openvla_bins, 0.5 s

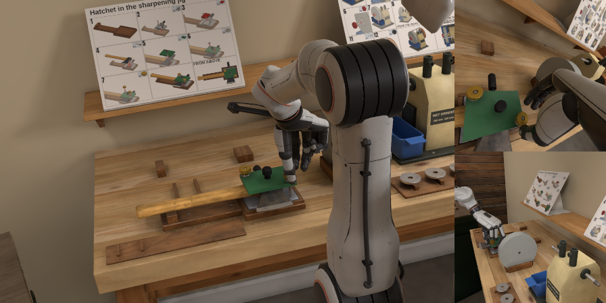R 168 43 1314, 10 90 43, 44 -43 79, 45, tips 17 32 177, 33 98 178, 9 98 178, -14 57 94, -30 55 84. Base. Camera 743, -10 -89 -45

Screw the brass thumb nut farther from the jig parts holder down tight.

108 124 142 128 128 128 71 131 132 127 128 128 128 128 128 128 128 128 128 128 128 128 128 128 128
